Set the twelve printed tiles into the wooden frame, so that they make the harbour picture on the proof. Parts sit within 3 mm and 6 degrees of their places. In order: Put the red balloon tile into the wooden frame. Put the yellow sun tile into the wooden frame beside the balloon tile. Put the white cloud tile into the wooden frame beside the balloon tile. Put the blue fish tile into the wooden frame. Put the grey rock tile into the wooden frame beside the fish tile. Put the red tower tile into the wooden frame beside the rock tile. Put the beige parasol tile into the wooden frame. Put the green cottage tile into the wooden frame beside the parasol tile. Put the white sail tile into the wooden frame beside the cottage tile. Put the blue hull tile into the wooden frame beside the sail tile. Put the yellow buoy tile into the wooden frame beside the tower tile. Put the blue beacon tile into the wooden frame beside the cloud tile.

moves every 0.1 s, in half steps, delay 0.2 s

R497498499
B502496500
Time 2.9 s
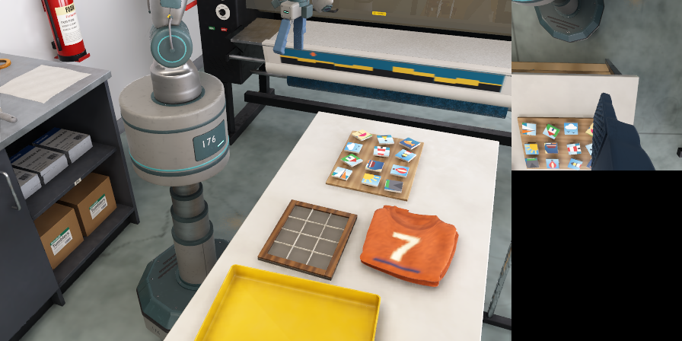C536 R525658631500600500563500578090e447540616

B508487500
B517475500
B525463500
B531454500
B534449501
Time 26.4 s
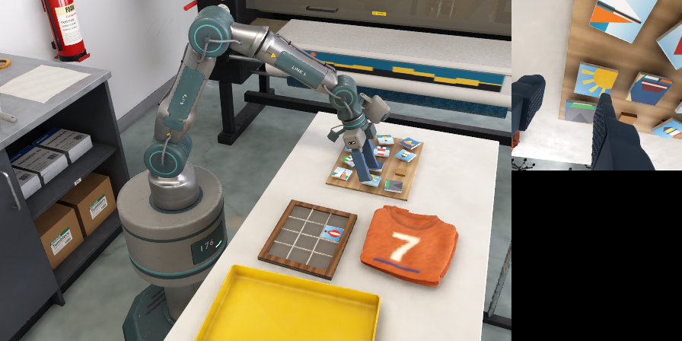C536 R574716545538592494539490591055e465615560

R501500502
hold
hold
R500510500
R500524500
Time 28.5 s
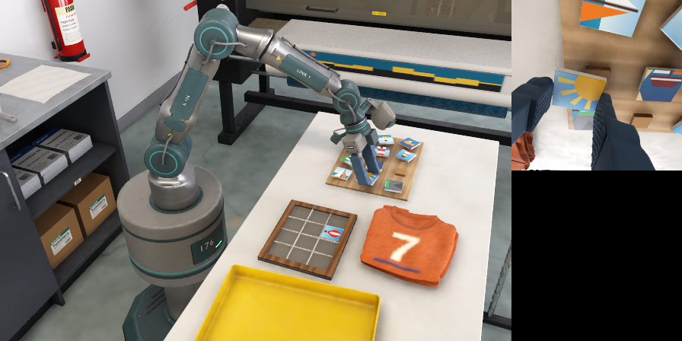C536 R574719542535593489558487580046e467616559

R450494417505574502500
R450496417504574503500
R451500419499574503500
R452502421497572504500
R453506423494570505500
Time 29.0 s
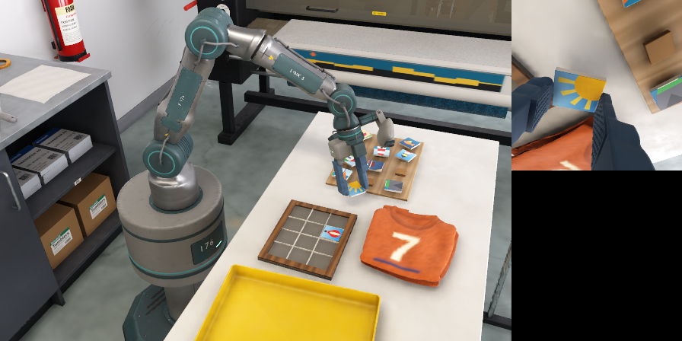C536 R562717522524594477594484530046e464614556

R455508428490566507500
R463510440488556508500
R470510455490542507500
R478510468492528506500
R486510480495516503500
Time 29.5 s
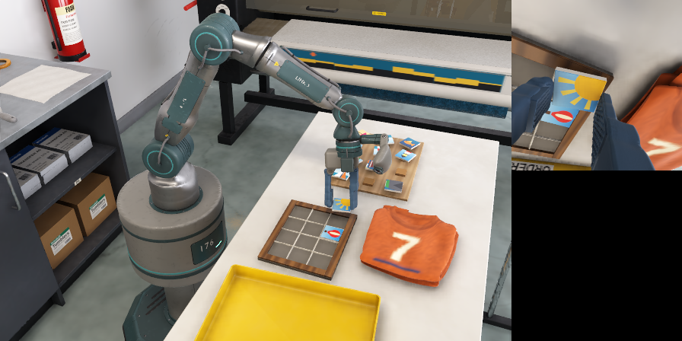C536 R551719504503594465596487473046e468617551

R493506490496508502500
hold
hold
hold
R496508497
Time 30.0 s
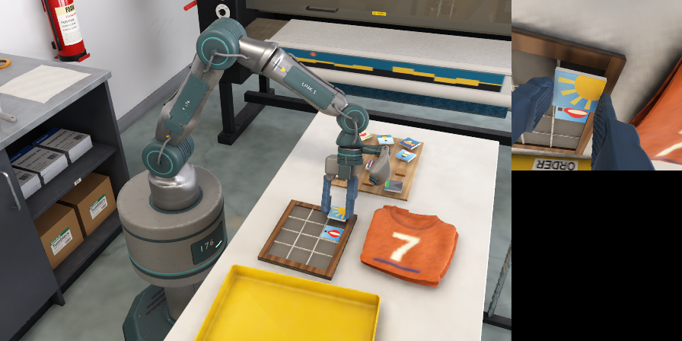C536 R549722499494592461591489460046e471619550

R495518494
R494522492
R496516495
R496508497
R497502499502500499510
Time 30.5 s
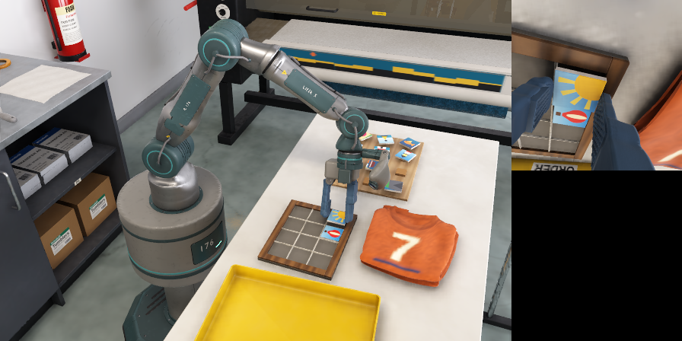C536 R548725498494592461591489460046e472620549

R497498499502500499508
R497498499500500500500
hold
hold
hold
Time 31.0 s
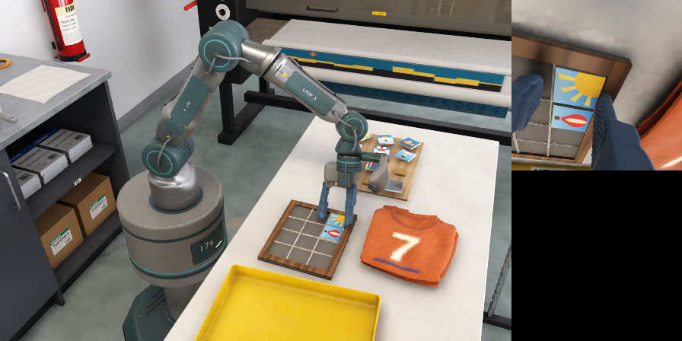C536 R548726498495592462591489460056e473620549

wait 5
R496500500
hold
hold
R498490501502500499500
R502480508503500496500
R507468525506498490500
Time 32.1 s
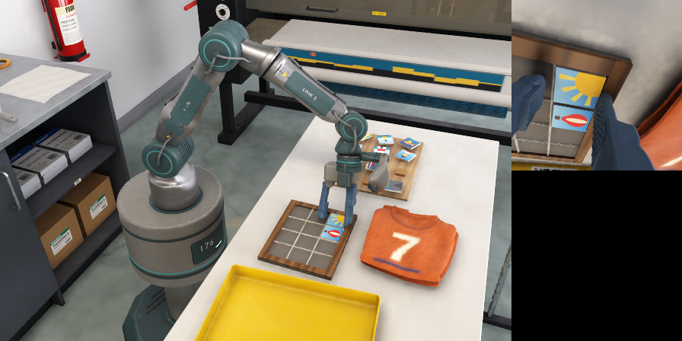C536 R548726498495592461591489460055e473620549

R513462547509496482500
R521462572515494475500
R528464593519492471500
R532472611524492471500
R535476621526492475500
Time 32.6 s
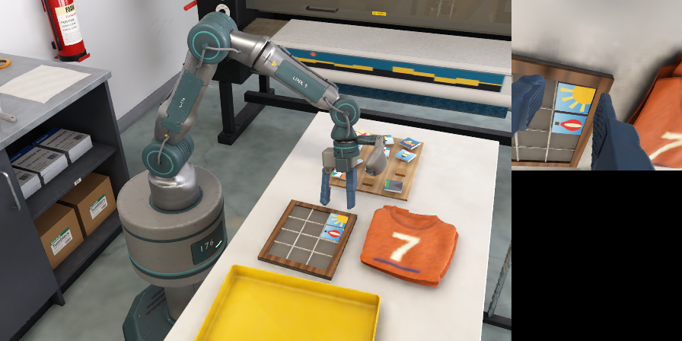C536 R552719509508595469590480462055e466616552

R535482627526492479500
R535486630524492484500
R533490630524494489500
R532494629523494493500
R532498629525494497500
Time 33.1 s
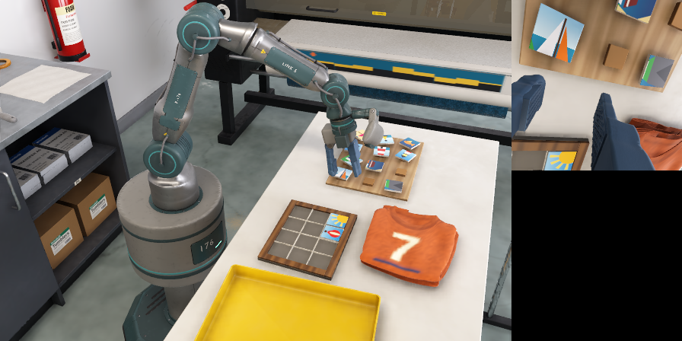C536 R560714536526596487588471463055e458612559

R530500630527494501500
R529504628529494504500
R528506620529494506500
R524512602526496508500
R516514581523496507500
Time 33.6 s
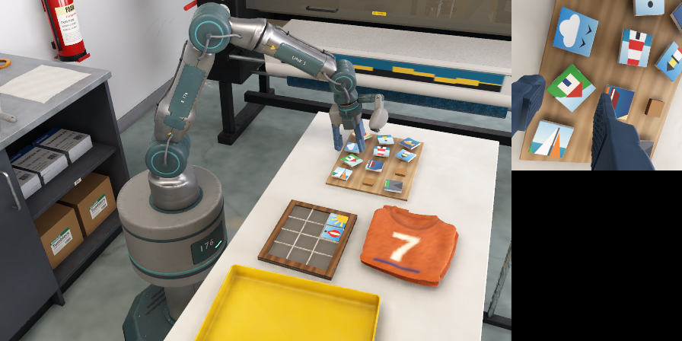C536 R570714571527596510589478461055e464614564

R509514553516496506500
R506512531511498504500
hold
hold
R497498499
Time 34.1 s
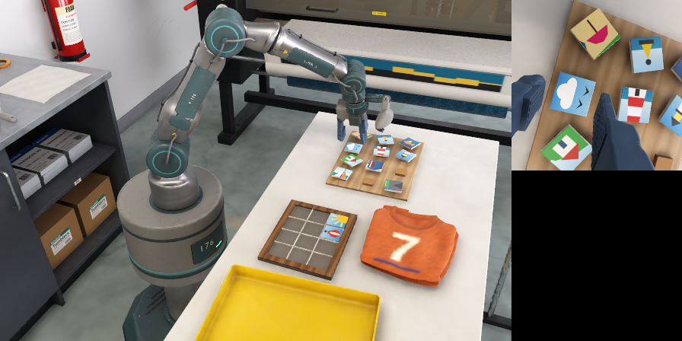C536 R574718587522595523591489461055e472618567

hold
hold
R498510505
R500524509500498500500
R502530508
